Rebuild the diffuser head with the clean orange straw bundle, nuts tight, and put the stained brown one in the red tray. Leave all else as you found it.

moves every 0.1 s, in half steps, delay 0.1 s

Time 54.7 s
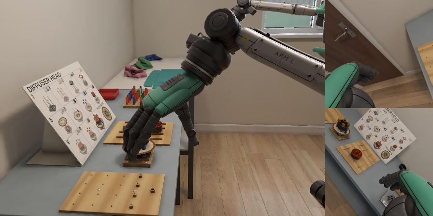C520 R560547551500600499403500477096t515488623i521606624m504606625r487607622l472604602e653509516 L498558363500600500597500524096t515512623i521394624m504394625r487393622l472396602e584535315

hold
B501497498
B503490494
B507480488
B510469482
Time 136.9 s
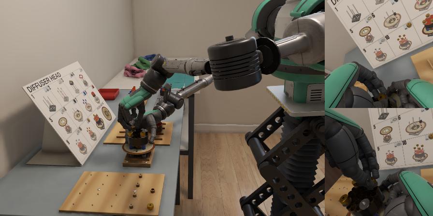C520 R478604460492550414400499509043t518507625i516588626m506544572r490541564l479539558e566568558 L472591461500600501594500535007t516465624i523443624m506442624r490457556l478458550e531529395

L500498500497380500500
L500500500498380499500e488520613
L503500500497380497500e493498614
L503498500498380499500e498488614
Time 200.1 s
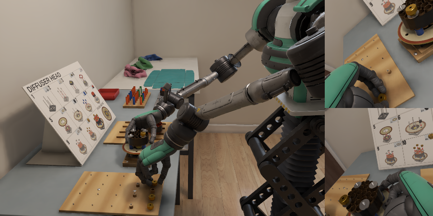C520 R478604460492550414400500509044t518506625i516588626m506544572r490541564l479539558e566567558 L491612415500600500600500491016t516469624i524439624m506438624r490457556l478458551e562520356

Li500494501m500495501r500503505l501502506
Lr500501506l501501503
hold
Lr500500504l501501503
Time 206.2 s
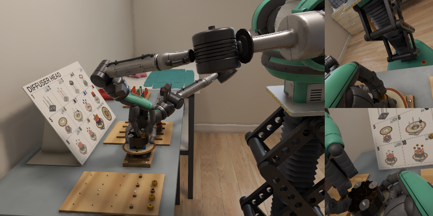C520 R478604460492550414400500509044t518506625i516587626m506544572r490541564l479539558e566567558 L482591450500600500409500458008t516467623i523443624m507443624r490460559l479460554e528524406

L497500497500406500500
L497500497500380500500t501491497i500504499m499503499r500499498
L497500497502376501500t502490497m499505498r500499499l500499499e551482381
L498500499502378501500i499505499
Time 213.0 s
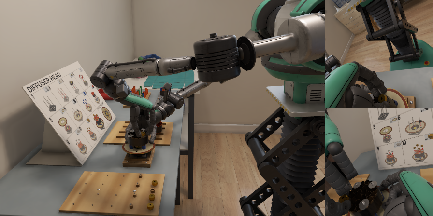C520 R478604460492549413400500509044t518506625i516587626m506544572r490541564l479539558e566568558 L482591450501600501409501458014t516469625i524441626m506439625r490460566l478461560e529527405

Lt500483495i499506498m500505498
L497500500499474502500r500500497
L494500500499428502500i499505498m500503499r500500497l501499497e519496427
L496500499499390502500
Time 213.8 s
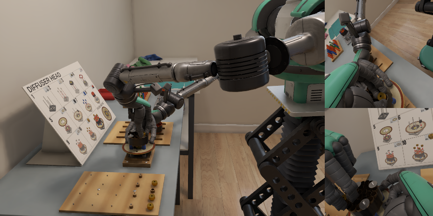C520 R478604460492550414400500510044t518507625i516588626m506544572r490541564l479539558e566568558 L481591450500600499485499401007t515464624i524442625m506442624r490460559l479460554e541525377

L497496500503408500500m500504498r500499498l500499498
L497498500503422500500e523462470
L497500500502428501500
L497498500500430500500t503488496i498507497r499499499l500499499
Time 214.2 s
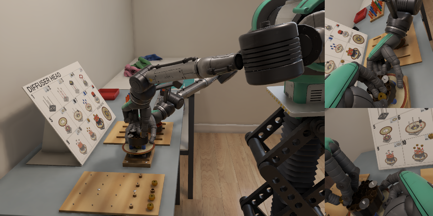C520 R478604460492550414400500510044t519507625i516588626m506544572r490541564l479539558e566568558 L481591450501600499541499409007t515465624i524442625m506442624r490459557l479459552e545519370

L499498502500432500500e500472500
L497498500500432500500
L497500500500428500500
L497500500500416500500
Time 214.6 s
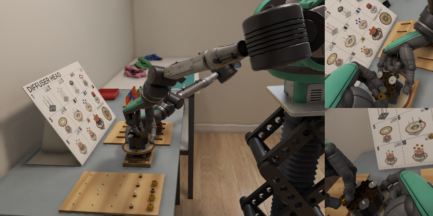C520 R478604460492550414400500510044t519507625i516588626m506544572r490541564l479539558e566568558 L481591449501600500583499444008t516465624i524442625m506442624r490458556l478458551e545514370

L497498500499402502500e472512534
L497498500499390502500
L497498500499380502500e448512577
L496500499499376502500
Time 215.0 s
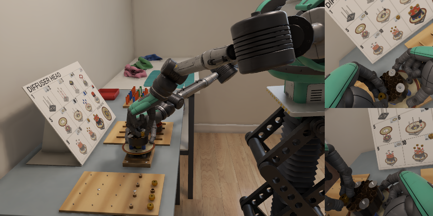C520 R478604460492550414400500510044t519507625i516588626m506544572r490541564l479539558e566568558 L481591450500600500599500511008t516465624i524443625m506442624r490458556l478458551e538517379

L497500500497374500500e452518598
L500500500498374499500
L500500500498372499500
L501502498500372497500e478518591
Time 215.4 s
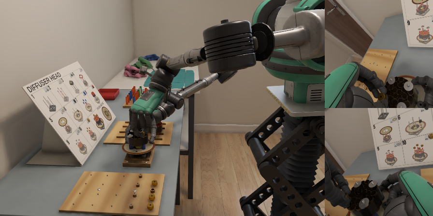C520 R478604460492550414400500510044t519507625i516588626m506544572r490541564l479539558e566568558 L481591450499600501554500584008t516465624i524443625m506442624r490458556l478458551e530523399

L501502498500376497500e481484591
L500498500498404499500e486470572
L500498500498444499500
L500498497500472497500e499490520
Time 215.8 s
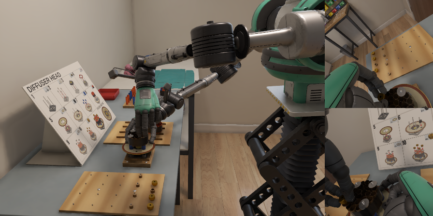C520 R478604460492549414400500509044t519507625i517588626m506544572r490541564l479539558e566568558 L481591450499600500481500598008t516465624i524443624m506442624r490458556l478458551e527521413

L501498498501480498500
L501498498500482500500e498488514
L501500498500482500500
L500498500500482500500
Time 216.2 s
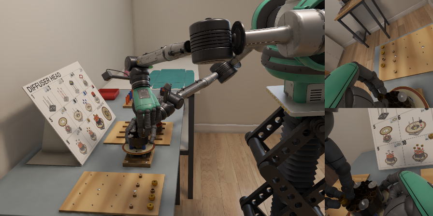C520 R478604460492550414400500509044t518506625i517587626m506544572r490541564l479539558e566568558 L481591450500600499468500595007t517465624i524444624m506442624r490458556l478458551e526519415

L500500500501482498500
L500500500501482498500
L500498500500482500500
L500498500500482500500
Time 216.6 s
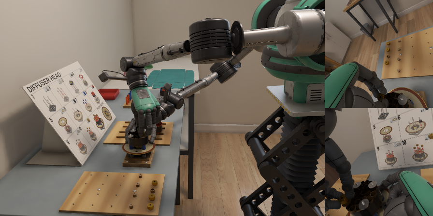C520 R478604460492550414400500509044t518506625i517587626m506544572r490541564l479539558e566568558 L481591450500600500455500589007t517465624i524444624m506442624r490458556l478458551e527521417

L503500503500484500500e498492512
L508504506500486497500e499452533
L502500501500484500500t501491497i499503499m500504498e503424547
L495496496502490501500t500498500i499502500m500501500
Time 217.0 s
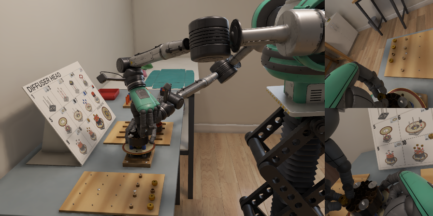C520 R478604460492550414400500509044t518506625i517587626m506544572r490541564l479539558e566568558 L482591450501600499445501584007t518464624i524443624m506442624r490458556l478458551e526513423

L495496496502512501500t499501500i499500500m500499500
L498500496500554500500t500502500i500499500m500499500e501482477
L500500497498594499500t500502500m500498500e501482456
L498498499498616499500t500502500i501497500m500497500e502480439
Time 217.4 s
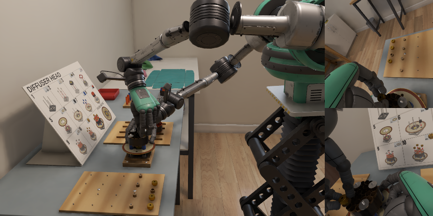C520 R478604460492550414400500509044t518507625i516587626m506544572r490541564l479539558e566568558 L481591450500600500456500590011t517467624i523443625m506440624r490458556l478458551e527509422

L498498499500622500500t499502500i500497500
L500498500500624500500t499502500
L500500500501624498500t499502499e518476413
L500500500501624498500e525492398
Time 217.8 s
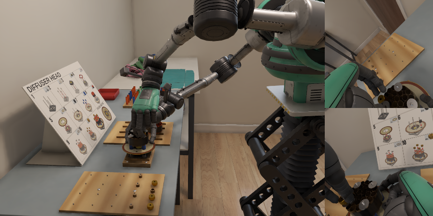C520 R478604460492550414400500509044t518507625i516587626m506544572r490541564l479539558e566568558 L481591450500600500549500587017t517470625i524439625m506437624r490458556l478458551e529502404

L500502500501624498500i500498500r500501502l500501501e536510383
L501500498500626500500m500499500l500501502e544518386
L500500497502624501500t499500501i500497501r500501506l501502505e553526388
L498498499503616500500m500498501r500501505l500500504
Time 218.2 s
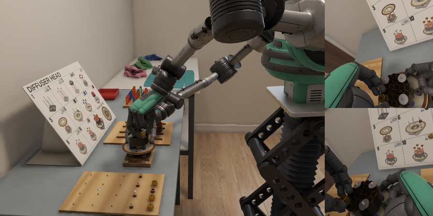C520 R478604460492550414400500509044t518506625i516587626m506544572r490541564l479539558e566568558 L481591450501600499599500516019t516471624i524438625m506437624r490459558l478459552e538505381

L500504497503606500500r500500503l500501503
L496498499503590500500t499500500i500499500r500500502l500500502
L497500497503570500500r500500502
L496498499503558500500l501500502
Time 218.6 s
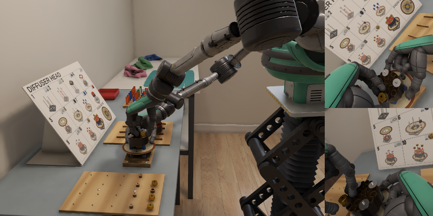C520 R478604460492550414400500509044t518507625i516588626m506544572r490541564l479539558e566568558 L482591450501600499588499453020t516471625i524436626m507435625r490459562l478460556e543505374

L495500496502554501500r500500502
L496500499500554500500r500500502l501500502e503530490
L497502500500560500500e504570483
L500502500500564500500e503582487
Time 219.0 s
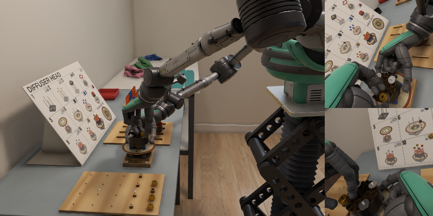C520 R478604460492550414400500509044t518507625i516588626m506544572r490541564l479539558e566568558 L481591450500600499563499422021t515471624i524435625m507435625r490459565l479460558e544505373

L498500499502566501500l500501501e497576500
L500500500500578500500e485570521
L500502500500600500500
L499500502500616500500
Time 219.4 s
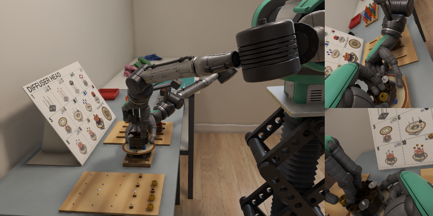C520 R478604460492550414400500509044t518507625i516588626m506544572r490541564l479539558e566568558 L481591449500600499510499400021t515471624i524435625m507435625r490460566l478461560e541524375

L499498502500624500500
L500500503500626500500t500495500i500505500m500505500e444508623
L502498504500626500500
L500496503497604500500t500495500i500505500m500505500
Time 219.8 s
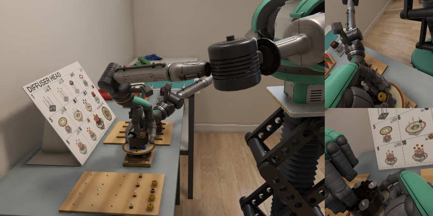C520 R478604460492550414400500509044t518506625i516587626m506544572r490541564l479539558e566568558 L482591450500600501430501429017t515469624i524437626m507437625r490460566l478461560e530527398

L502498501497558500500t500499500i500501500m500501500
Lt500494498i500502499m500502499l501499499
Lt501489496i499504498m500504498r500500497l501500497
Lt501485495i499506498m499505497
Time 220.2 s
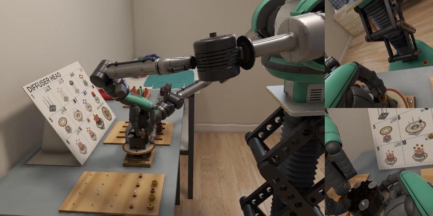C520 R478604460492550414400500509044t518506625i516587626m506544572r490541564l479539558e566568558 L482591450500600501409501458012t515468624i524441625m506441625r490460566l479461559e529527406

L497500500497478500500r500500497l501500497
L496500499497432500500m499505498r500500497l501500497e516496432
L494500498499392502500i499505498m500504499
L495500496500376503500i499506498r500500497l500500498e547492372
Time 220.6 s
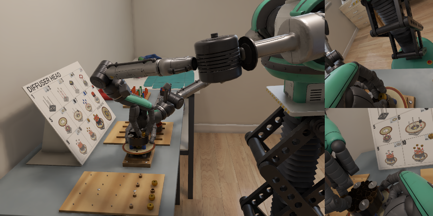C520 R478604460492549413400500509044t518506625i516587626m506544572r490541564l479539558e566568558 L482591450500600499419500441008t515465623i524442625m506443623r490460562l479461556e530527400

L497498497502376501500r500499497l500500498
L497498497502380501500t502490497l500500498
L496500499502388501500e549468423
L496498499502406501500i498507498r500499498l500499498
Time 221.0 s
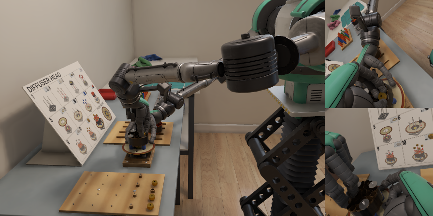C520 R478604460492550414400500510044t518507625i516588626m506544572r490541564l479539558e566568558 L481591449500600499503499400007t515464623i524441625m506443624r490459559l479461553e543523374

L497498500502420501500e520458470
L497500500502428501500
L497500500500430500500t500489497r499499499l500499499
L498500499500432500500e503470500
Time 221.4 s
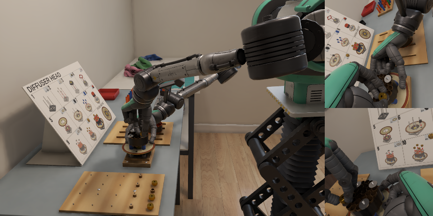C520 R478604460492550414400500509044t519507625i516588626m506544572r490541564l479539558e566568558 L481591449500600500556500417007t516465624i524442625m506443624r490458557l479460551e546516369

L498500499500432500500
L496500499500430500500t501491497i499506498m500501500r500499499l500499500
L497502500500418500500t501493498i499505498e484508516
L496500499499404502500
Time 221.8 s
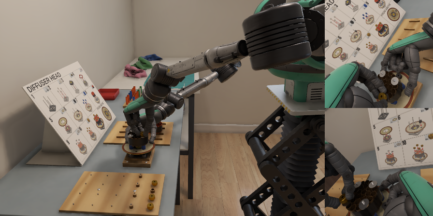C520 R478604460492550414400500509044t518507625i516588626m506544572r490541564l479539558e566567558 L481591449501600500589499454008t515465624i524442625m506443624r490457556l478459551e545514371

L496500499499390502500t501490497i499506498m500502499
L496500499500380500500t502488496e451512571
L496500499500376500500m500502499
L496500499497374500500t502487496
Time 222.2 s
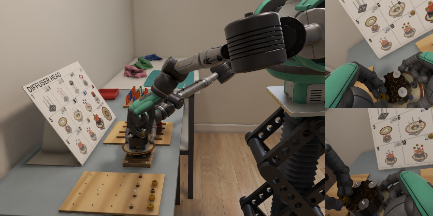C520 R478604460492550414400500510044t519507625i516588626m506544572r490541564l479539558e566568558 L481591449500600501595500531008t514466624i524443625m506443624r490457556l478458551e536517383

L497502500497374497500e459528601
L498502499498374499500
L498502499498372499500e478526591
L501504498498374499500e481502591
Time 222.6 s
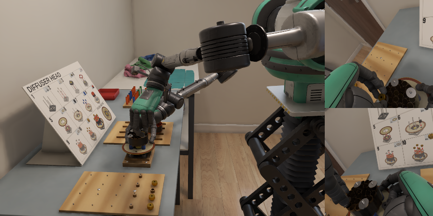C520 R478604460492550414400500509044t519507625i516588626m506544572r490541564l479539558e566568558 L481591450499600501536500593008t513466624i524444624m506443624r490457556l478458551e529524403

L501502498498400499500e488480571
L500498497500438497500e494480545
L500500497500466497500
L500500497501476498500t504487496m500504498e498492514
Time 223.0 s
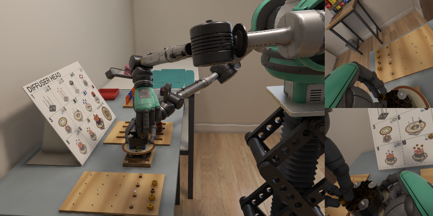C520 R478604460492550414400500509044t518507625i516587626m506544572r490541564l479539558e566568558 L481591450499600499477500597008t514466624i524444624m506442625r490457556l478458551e527521413

L501502498501478498500
L500500500501478498500e500492513
L498500499501478498500
L500500497501478498500
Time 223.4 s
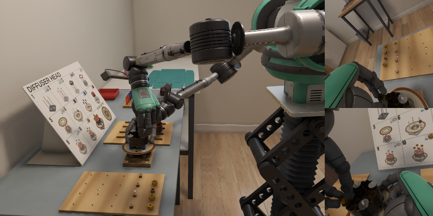C520 R478604460492550414400500509044t518507625i516587626m506544572r490541564l479539558e566568558 L481591450499600499462501592007t515465624i524444624m506442624r490457556l478458551e526520416

L501502498501478498500e499502510
L500502500501478498500
L503504503503480497500e498470524
L501502498501482498500t502491497i499503499m500503499e500440537
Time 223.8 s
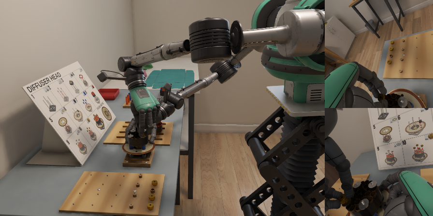C520 R478604460492550414400500509044t518507625i516588626m506544572r490541564l479539558e566568558 L481591450500600499448501585007t515465624i524444624m506442624r490457556l478458551e526518419

L498498496t500498500i500501500m500501500e503446531
L497498497502510501500t499501500i500499500m500499500
L500500497501554498500t500501500m500498500
L500500497501594498500t500501500i500498500m500497500e501476456
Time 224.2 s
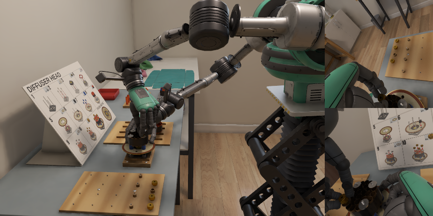C520 R478604460492550414400500509044t518507625i516588626m506544572r490541564l479539558e566568558 L481591450499600499446500584009t515467625i524443625m506442625r490457556l478458551e527511423

L498500499500616497500t500502500i500497500m500497500e503478437
L499500502501622498500t499502499i500496500m500497500
L500500500501624498500t499502499
L500500500500626500500e519472412
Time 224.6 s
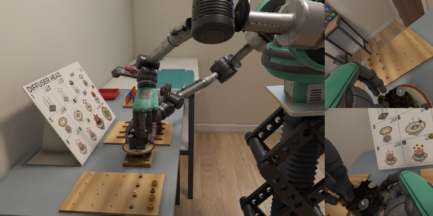C520 R478604460492550414400500509044t518507625i516588626m506544572r490541564l479539558e566568558 L481591449500600500517500598016t516470625i524441625m506438625r490457556l478458551e527505412

L500500500500626500500e527494397
L500500500501624498500
Re501502498 L500498500501624498500i500499500m500499500r500501502l500501501e545518384
L500500500503624500500i500498500r500500503e552532389
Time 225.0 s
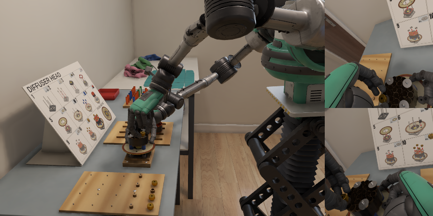C520 R478604460492550414400500509044t518507625i516588626m506544572r490541564l479539558e566568558 L481591449501600499592500538018t515471624i524439625m506437625r490457556l478458551e535503387

L501500498502616501500r500500504l501502505
L498498499502608501500i500498501m500499501r500501503l501500504
L498502499503592500500i500498501r500501503l501501503
L496498499503572500500r500503504l500500502
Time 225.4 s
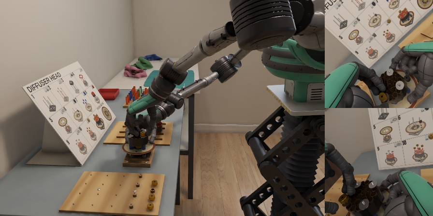C520 R478604460492550414400500509044t518507625i516588626m506544572r490541564l479539558e566567558 L482591449500600498595499467020t515471624i524437625m506436625r490457560l478460555e542505375

L494498498503558500500r500502504
L494498498502554501500l500500502e501508493
L496500499502554501500r500500502e504542485
L497502500500558500500r500500502l501500502e503570484
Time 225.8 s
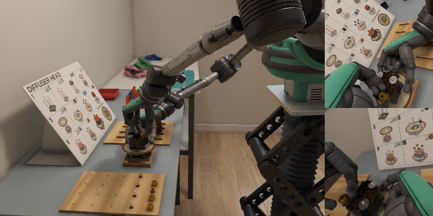C520 R478604460492550414400500509044t518507625i516588626m506544572r490541564l479539558e566568558 L481591449500600499566500425021t515471624i524435625m506435625r490460564l478460557e544506372

L497500500500564500500e503576490
L500498500500568500500e499572502
L500500500500578500500l500501501e489570519
L502504501500598500500
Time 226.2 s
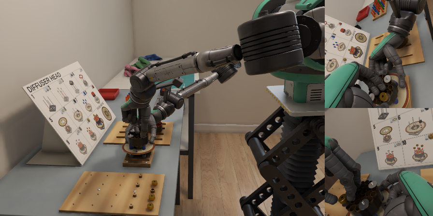C520 R478604460492550414400500509044t518507625i516587626m506544572r490541564l479539558e566568558 L481590449500600499532499405021t515471624i524435625m506435625r490460566l479460559e544518371

L499502502501616498500
L499498502501626498500e439516606
L500498503500626500500t500496501i500505500m500505500
L500498503499626502500
